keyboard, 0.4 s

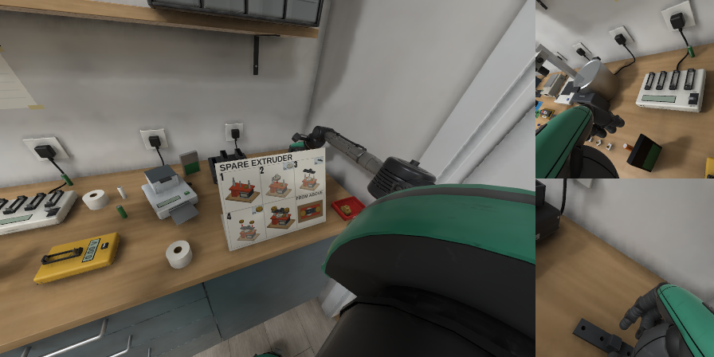R 141 441 704, -14 99 -5, -39 -1 92, 17, tips 15 25 124, 16 69 126, 6 43 74, -10 40 66, -21 40 59. L -539 247 181, 0 100 0, 92 0 -38, 96, tips 15 12 123, 21 -106 124, 4 -106 125, -13 -107 122, -28 -104 102. Base. Head -42 33. Camera 476, 4 60 80, 100 -7 0

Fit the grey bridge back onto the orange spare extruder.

R> f12 w1 x1
